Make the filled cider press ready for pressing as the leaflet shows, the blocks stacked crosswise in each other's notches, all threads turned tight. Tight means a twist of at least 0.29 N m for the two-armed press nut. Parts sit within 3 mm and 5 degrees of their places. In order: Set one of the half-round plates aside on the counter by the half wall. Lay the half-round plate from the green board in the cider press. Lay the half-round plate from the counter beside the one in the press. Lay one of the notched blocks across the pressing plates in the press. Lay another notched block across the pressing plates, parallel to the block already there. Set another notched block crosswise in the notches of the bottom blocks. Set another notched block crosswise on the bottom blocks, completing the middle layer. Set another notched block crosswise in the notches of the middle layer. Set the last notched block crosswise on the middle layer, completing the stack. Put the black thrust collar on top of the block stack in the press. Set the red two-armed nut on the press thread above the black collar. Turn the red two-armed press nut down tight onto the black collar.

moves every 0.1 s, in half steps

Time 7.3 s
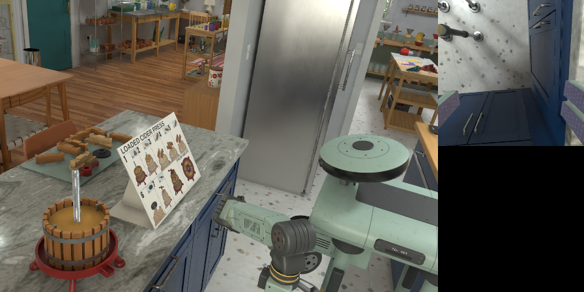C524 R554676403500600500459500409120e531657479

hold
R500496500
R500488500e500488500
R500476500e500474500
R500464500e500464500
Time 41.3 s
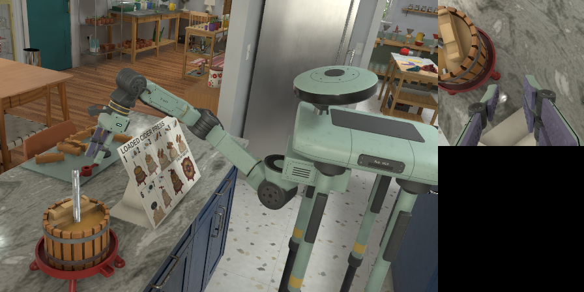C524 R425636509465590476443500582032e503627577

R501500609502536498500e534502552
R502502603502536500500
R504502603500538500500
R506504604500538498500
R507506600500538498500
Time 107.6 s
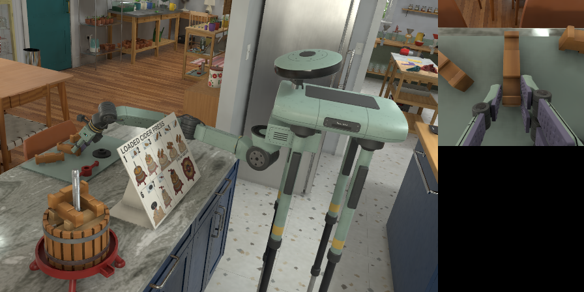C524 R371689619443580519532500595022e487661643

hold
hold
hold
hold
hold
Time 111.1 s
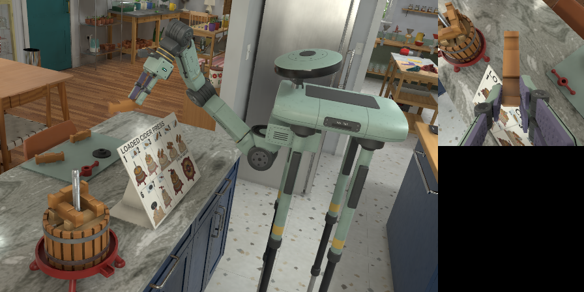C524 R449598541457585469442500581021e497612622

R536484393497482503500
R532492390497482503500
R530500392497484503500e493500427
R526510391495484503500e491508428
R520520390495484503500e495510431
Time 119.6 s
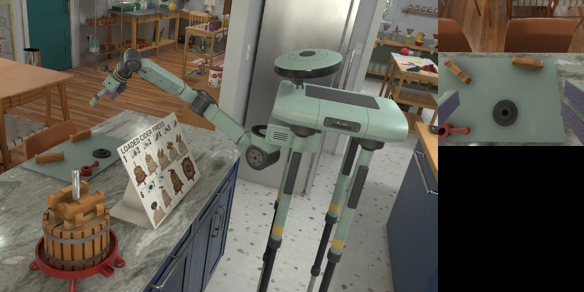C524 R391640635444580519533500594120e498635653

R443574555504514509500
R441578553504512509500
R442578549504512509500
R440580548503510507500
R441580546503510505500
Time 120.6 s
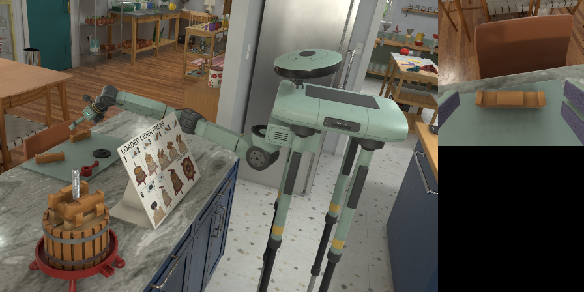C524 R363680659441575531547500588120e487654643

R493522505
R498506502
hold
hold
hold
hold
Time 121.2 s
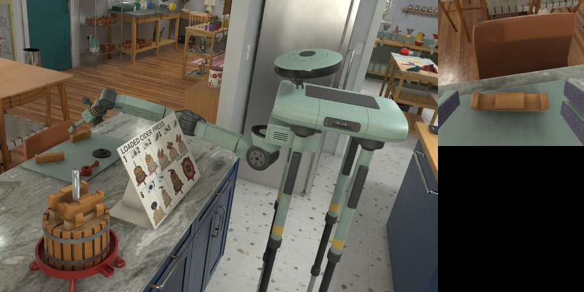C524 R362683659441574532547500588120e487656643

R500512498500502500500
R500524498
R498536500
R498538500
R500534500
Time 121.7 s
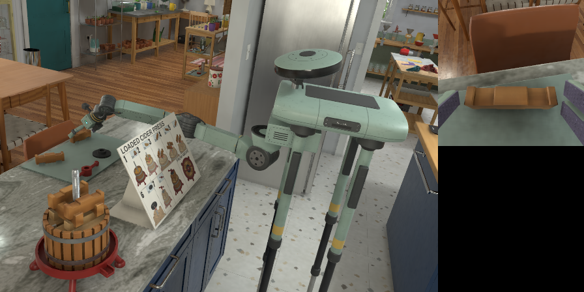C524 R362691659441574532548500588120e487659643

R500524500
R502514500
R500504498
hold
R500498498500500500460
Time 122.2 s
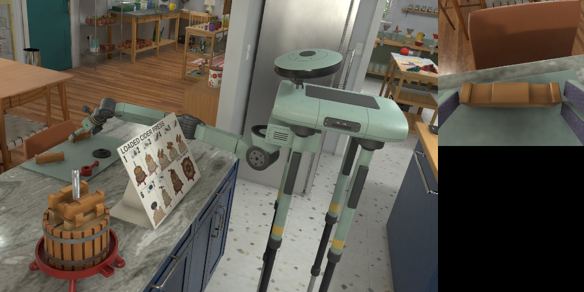C524 R362693659441574532548500588120e487661644

R500500500500500500460
R500500500500500498460
R500500500500500498460
R500500500500500500490
R500500502500500500490
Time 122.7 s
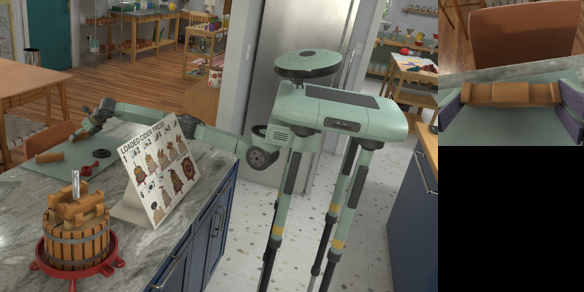C524 R362693659442574532548500588108e487661644

R500500500500500500490
hold
hold
hold
R500478500
R500456500
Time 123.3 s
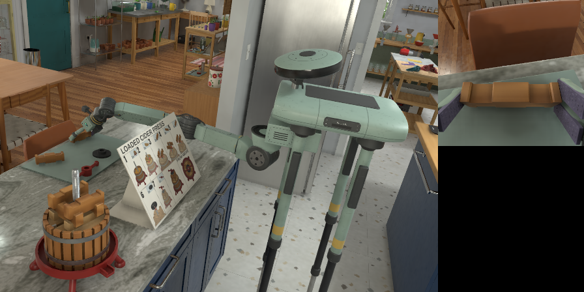C524 R362692659442574532548500588107e487660644

R502442498
R505444495
R518446481501494494500
R534448465502490490500
R552446448503486488500
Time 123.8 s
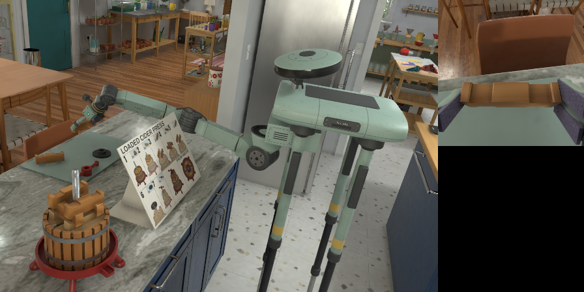C524 R366677655443576531545497589107e488652645

R561446438503484486500
R566448433501484484500
R566450431502482482500
R568450431501482484500e512476511
R569450429501482484500
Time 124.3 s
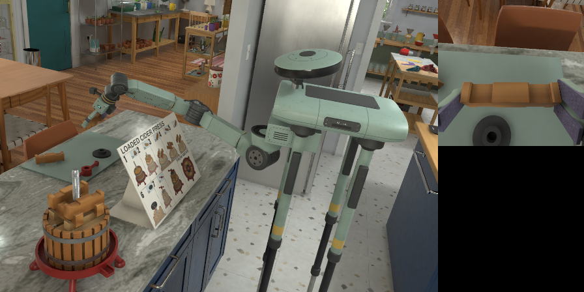C524 R383662637448582525529490595107e494645652

R567450427501480484500
R565450428501480486500
R565450426499480485500
R565448426499480485500
R562448423499478487500
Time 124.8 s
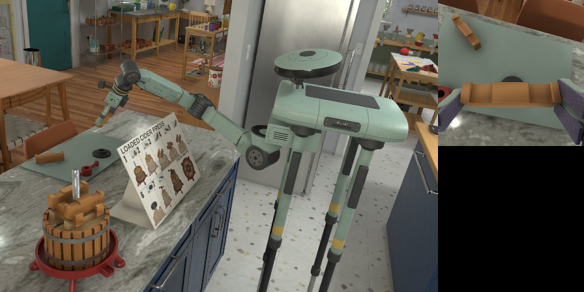C524 R401649618455588517510487599107e496637651

R562448421499478487500
R560448423499478487500
R556446420497478487500
R555446418497478487500e491472459
R553448415496478489500e487474454
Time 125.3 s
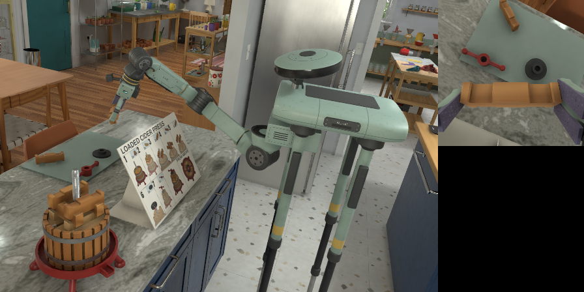C524 R417635597462592507489488599107e495628644

R549448415494478490500
R545450414494478490500
R543452407494478490500
R539458404494478490500
R532462401492478492500
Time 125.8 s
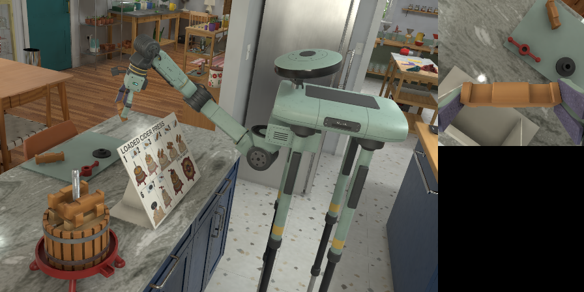C524 R429622573470595495468495595107e493621629

R526470399491480494500
R521478394491480496500
R516486389489478495500
R510494390488478497500
R505500393488480499500
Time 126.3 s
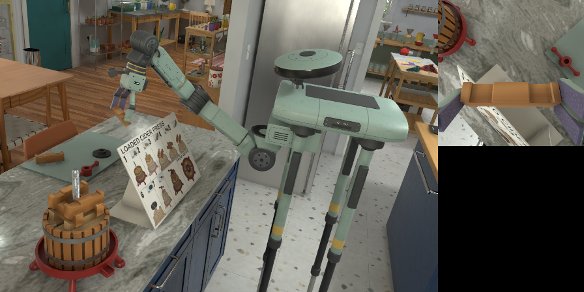C524 R435616544478596481450505586107e491617609

R501504392487480503500
R498508389487480505500
R495510390488482508500
R494512388488482510500
R493514392487482512500
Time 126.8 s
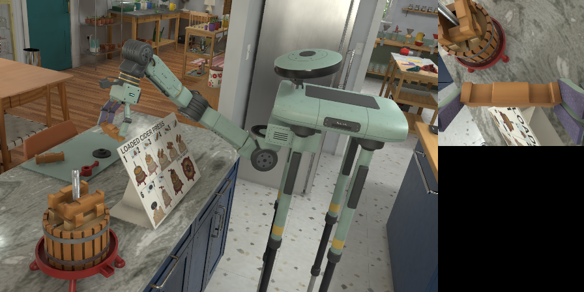C524 R434618514478592467435511575107e491618590

R491516390484482515500
R491516392486484519500
R491516390485484521500
R491518390486484526500
R490522394486486528500
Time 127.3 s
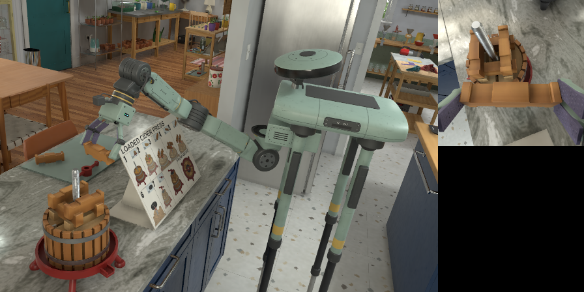C524 R433623485471583453422508562107e493623576

R494526407488488526500e491536476
R496530425489492520500
R496532452493496513500
R497530477
R497518493
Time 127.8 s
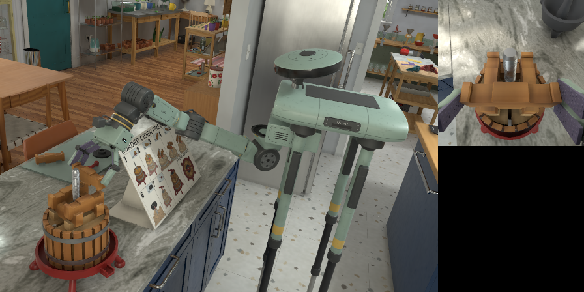C524 R432631468462575445418500557107e491630571

R498506500
hold
hold
R498508498
R497518493500500498500
R497524493
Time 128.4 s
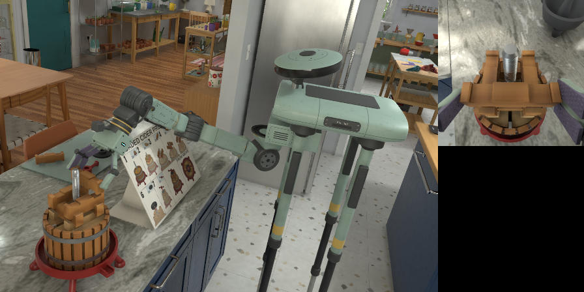C524 R431633467462575445418500557107e490631571

R498522498
R498518500
R500514500
hold
hold
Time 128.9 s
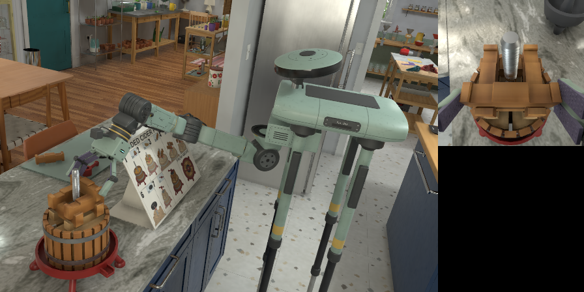C524 R431638466462575445418500557107e489634572

R500502500
hold
R500502500500500500510
hold
hold
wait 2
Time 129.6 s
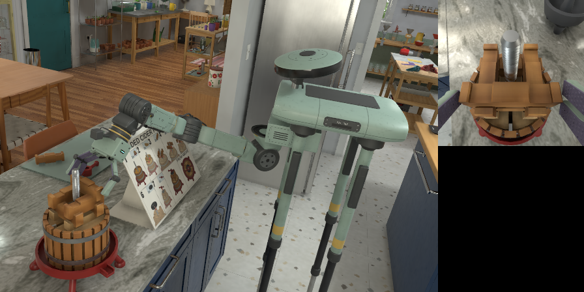C524 R431638466462575445418500557117e489634573

R500500500
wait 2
R505480507
R510458519
R514440530500494500500
R509430541500488500500
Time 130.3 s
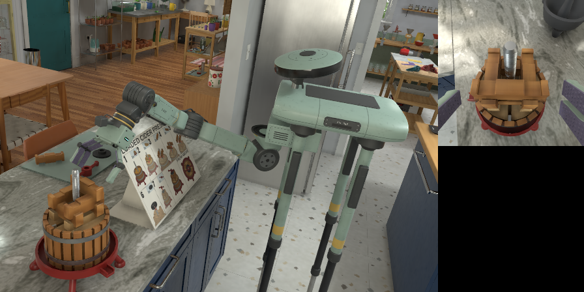C524 R433628471464575444416500554117e489630574

R500428557502482498500
R496428573503476497500
R495434587505472497500
R498444596507472497500
R501456600507472497500
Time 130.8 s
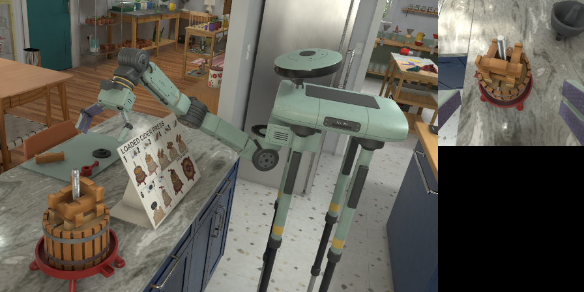C524 R433611493479577440406500534117e491621582

R504464605509472498500
R505472608509474498500
R505478608511476498500
R503482607511478496500
R504484611511480496500
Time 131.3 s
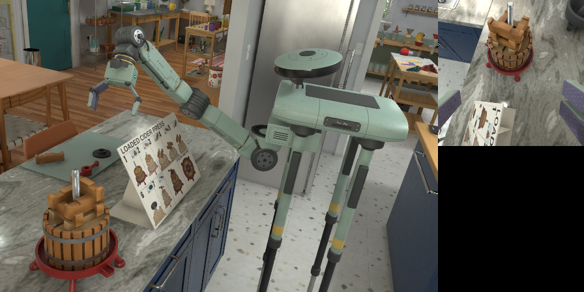C524 R434604522494582443401500511117e492616593

R502490611511484498500
R500494611510488500500
R498500612509490498500
R496506614509494498460
R492512611506498499460e507500573
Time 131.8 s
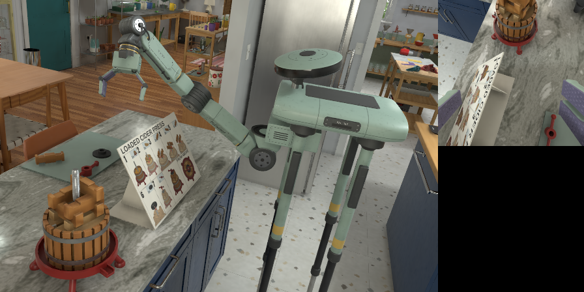C524 R433603552499586449400500502115e493614607

R488518610504502499460e509502582
R482524609502506498460e507512579
R478532602502510498460
R468544598500514500460
R460550590498518500460
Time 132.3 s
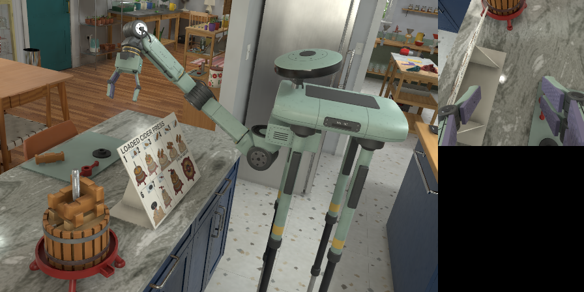C524 R427612580494586450401500511073e494618629

R452558580496522499461
R444566568496526501500
R436574558496530501500
R433574545496532501500
R429578534495534503500
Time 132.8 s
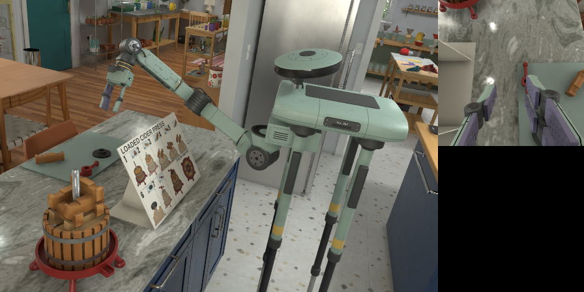C524 R411630595481584449407500536038e494630643

R425578525493536505500
R424576518495538505500
R426574510495538503500
R425576506495540503500
R425576504497540505500
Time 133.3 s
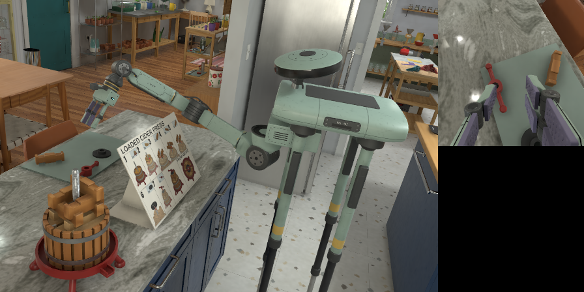C524 R390651599461581456425501567038e492642647

R424578500499540504500
R427576496499536504500
R432574493499530504500
R442566495500522502500
R460552495
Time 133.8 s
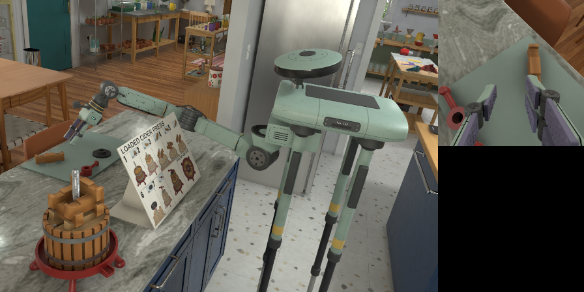C524 R373671599450580467445501584038e487650641

R476538497
R488520499500502502500
hold
hold
R500500498
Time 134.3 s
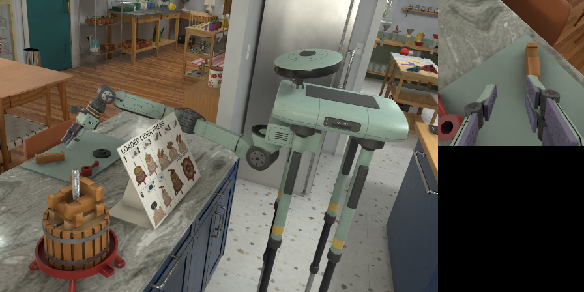C524 R371674599449580467446500584038e486652639

hold
hold
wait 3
B504499500
B515495500
R498502500 B528491500
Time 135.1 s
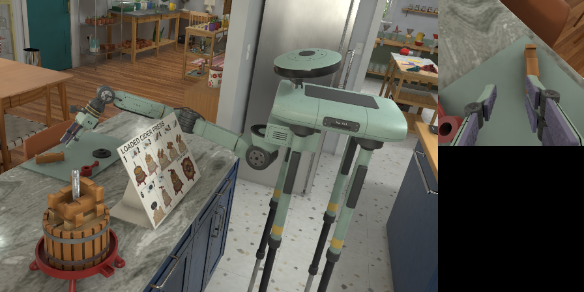C524 R369674599449579467446500584038e484652641

B533490500
B526492500
hold
hold
hold
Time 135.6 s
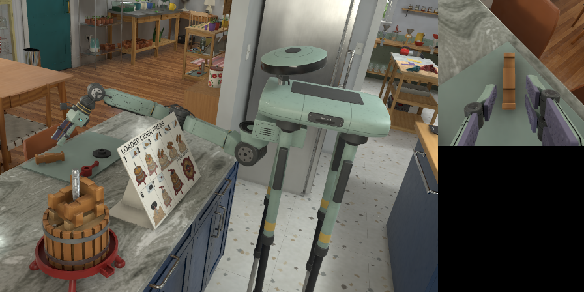C524 R359674605449580467446500584038e474652646

hold
hold
hold
hold
hold
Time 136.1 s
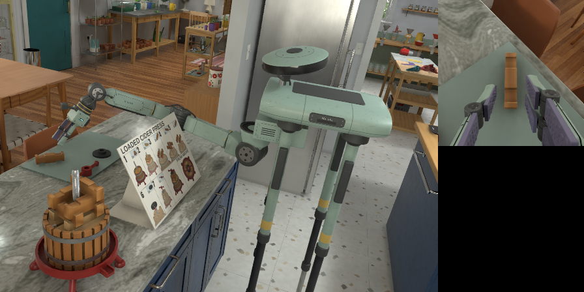C524 R359674605449580467446500584038e475652646

R500512500
R500522500
R500538500
R500546500
R502546500
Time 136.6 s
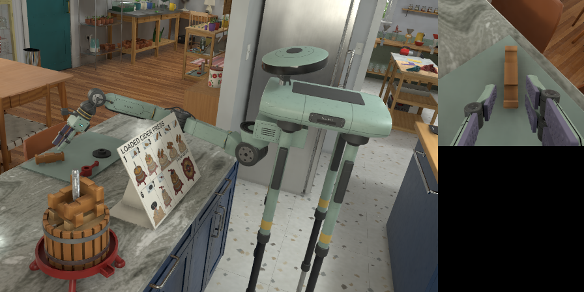C524 R359682604449580467446500584038e475656648

R502542502
R500532500
R500522500
R500512500
hold
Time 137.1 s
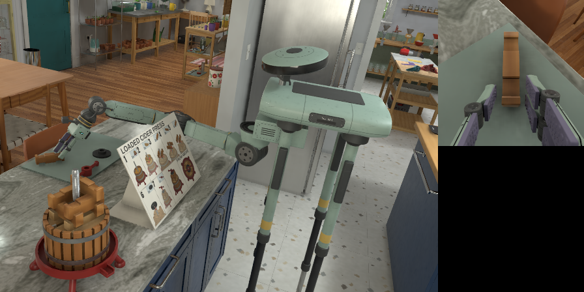C524 R360689605449580467446500584038e476660650

hold
R500498500500500498462
hold
hold
hold
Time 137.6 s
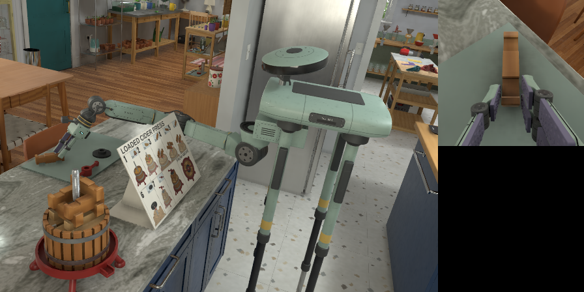C524 R360689605450580467446501584023e475660649

hold
hold
hold
hold
hold
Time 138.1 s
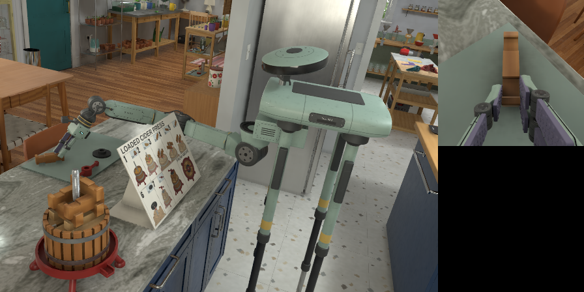C524 R359689605450580467446501584021e475660649

hold
hold
R500502500
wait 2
R500480502
R502456502
R504430499500504502500
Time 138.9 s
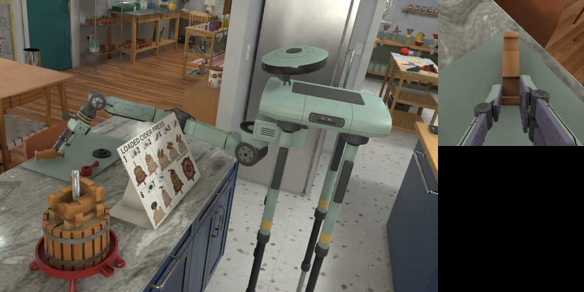C524 R360683605450580467446501584021e475657648

R509414498499508504500
R522404503499514504500
R538406506497522503500
R549406509496528507500
R554410508496528507500
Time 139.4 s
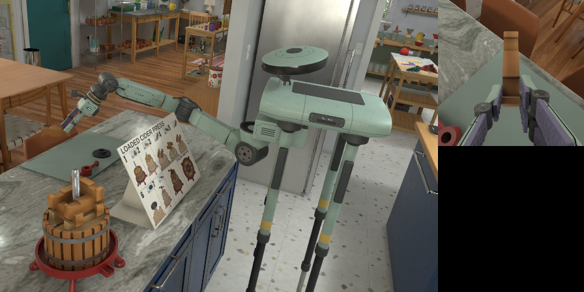C524 R369658606440576477464500593021e481645655

R556412506496530507500
R558412505496532507500
R558410505498532508500e533446515
R558410505498532508500e529448506
R556416506499528506500e518464500
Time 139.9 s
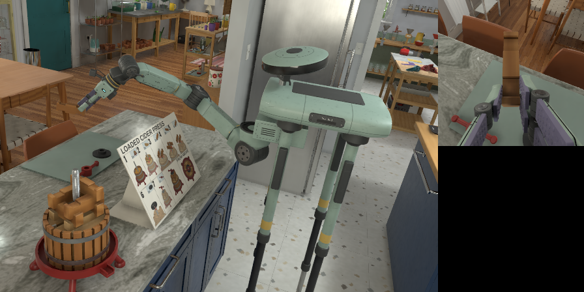C524 R384634608430571494492500600021e491631662

R552420505501524506500e507480495
R542434505501518504500e498490491
R530450502500512502500e500488492
R516472501
hold
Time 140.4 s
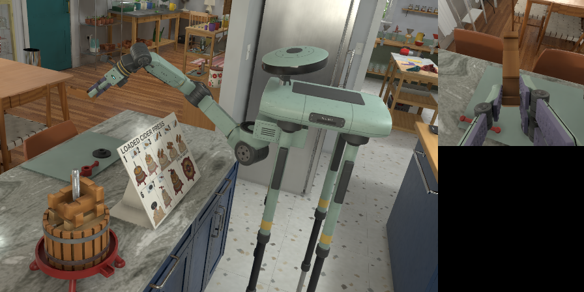C524 R393621609428569503504500600021e492626661

hold
hold
B499501500
B497504500
B495508500
B493513500
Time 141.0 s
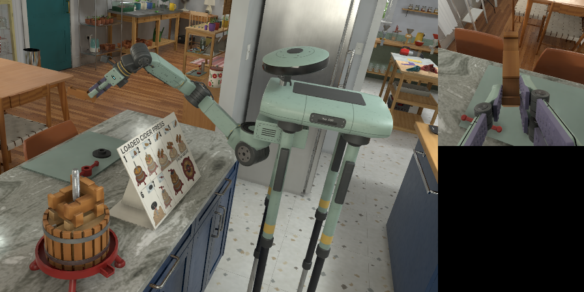C524 R394621607428569502504500600021e493626659

B490517500
B487521500
B485525500
B483529500
B481532500
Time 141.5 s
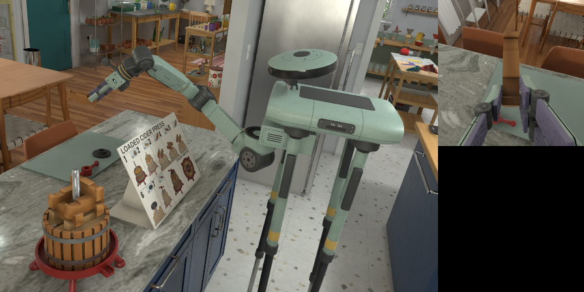C524 R398621594428569502504500600021e497626645

B479534500
B478537500
B476540500
B475542500
B474543500
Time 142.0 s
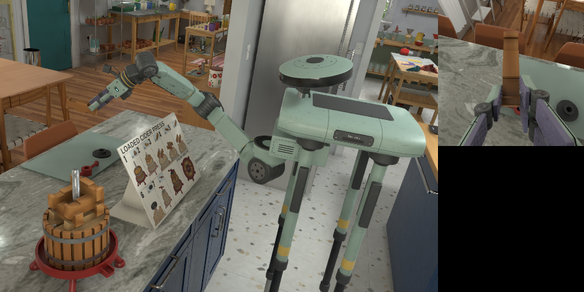C524 R405621571428569502503500600021e505626623

B473544500
B474544500
B474543500
B474544500
B474543500
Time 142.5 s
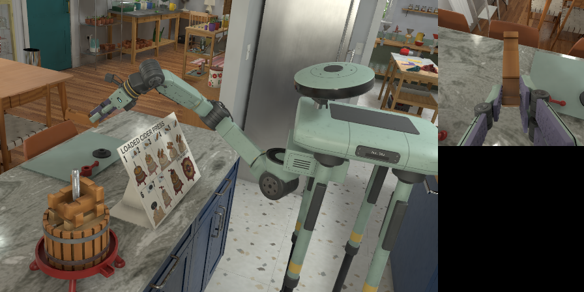C524 R414621545428569502504500600021e514626597

B475542500
B476540500
B477538500
B479535500
B480533500
